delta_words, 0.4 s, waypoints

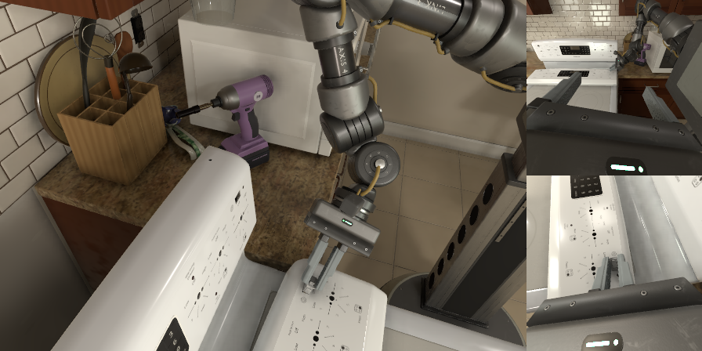R 102 545 328, -44 65 -62, -90 -29 33, 14. L 655 259 192, -94 18 29, 32 23 92, 110. Camera 621, 2 69 72, 100 -3 0

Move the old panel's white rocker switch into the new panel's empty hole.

R left 3 down 5 near 1 tipaway 2 tipright 5 close 13 L right 0
